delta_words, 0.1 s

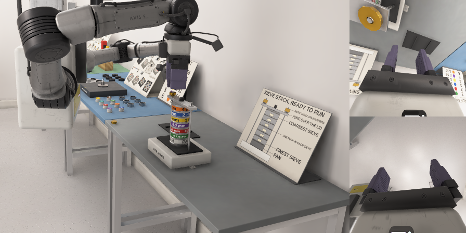R 16 237 1075, 0 100 0, 12 0 -99, 94. L 23 445 1888, 0 100 0, -58 0 81, 44. Base. Camera 721, 2 30 95, 100 -5 0

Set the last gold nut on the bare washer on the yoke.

R down 1 tipaway 0 L left 32 down 31 away 33 ccw 8
